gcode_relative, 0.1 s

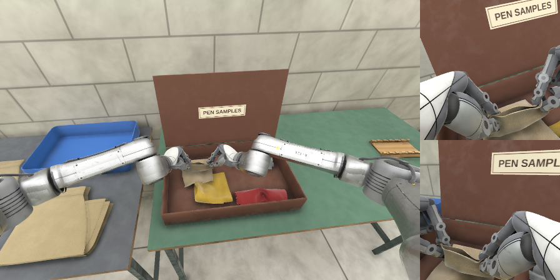R 637 -75 899, 15 59 -79, 98 -1 18, 0, tips 17 40 135, 26 53 135, 7 53 135, -11 47 60. L 638 26 898, 16 -40 -90, -98 0 -18, 0, tips 17 -42 134, 27 -54 136, 4 -52 135, -11 -47 60. Base. Camera 135 -10 1511, 72 -9 -69, -12 -99 0

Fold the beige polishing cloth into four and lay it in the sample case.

T1 G91 G1 X-5.4 Y0.1 Z-5.1 A-0.4 B0.7 C0.0 S0.0
T2 G91 G1 X-6.1 Y-0.2 Z-4.9 A0.6 B0.8 C0.0 S0.0
